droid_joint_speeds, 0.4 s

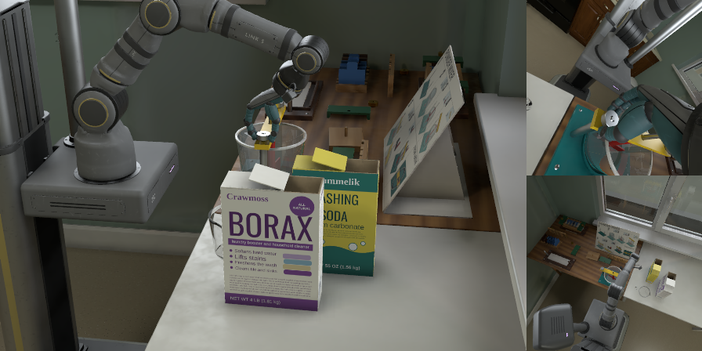R joints -3 30 -8 80 13 106 -167, 418 -3 174, 0 1 -100, -94 33 0, 29, tips 14 17 105, 19 56 105, 4 60 105. Torso joints 486. Base. Camera 682 -1574 821, -15 89 -42, 99 16 -1

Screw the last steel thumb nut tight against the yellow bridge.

[0.12, -0.17, -0.14, 0.27, 0.52, -0.28, 0.76, 0.87, -0.001, 0.010, -0.002, -0.001, 0.000, -0.001, 0.000, -0.009, 0.000, 0.000, 0.001, 0.000, 0.000]
